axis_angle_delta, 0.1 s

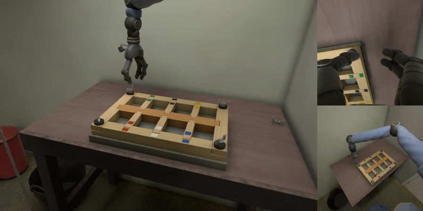R 800 -296 125, 0 0 -100, 92 -38 0, 58, tips 0 -40 168, 15 41 170, -15 41 169. Base. Camera -218 -532 499, 89 10 -45, 12 -99 3

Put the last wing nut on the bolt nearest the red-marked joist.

position: 0.0 -0.1 1.9; rotation: 0.01 0.95 0.30 0.2; gripper: 6.0; thumb: 0.0 -0.3 0.1; index: 0.0 0.0 0.0; middle: 0.0 -0.1 0.0
